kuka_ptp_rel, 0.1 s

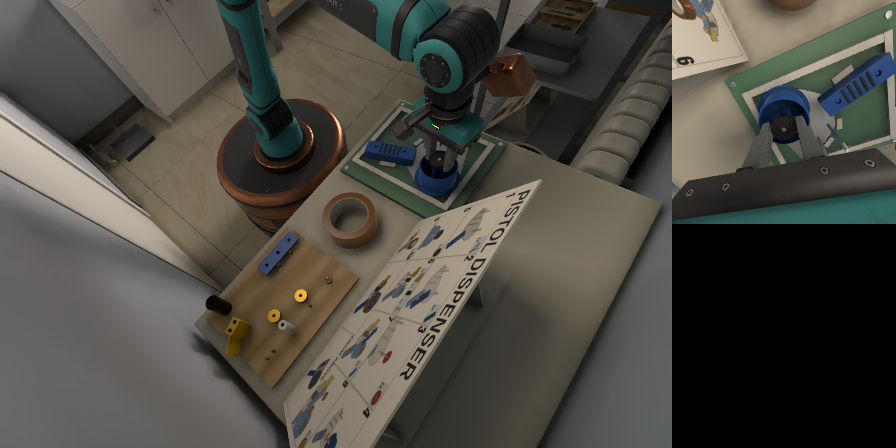R joints 5 14 86 0 81 -87, 792 -67 86, 0 0 -100, -99 15 0, 33. Camera 971 -441 605, -43 25 -87, 75 63 -19

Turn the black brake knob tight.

PTP_REL {A1 0.01, A2 0.00, A3 0.00, A4 0.02, A5 -0.01, A6 11.76}
GRIP(0.0)
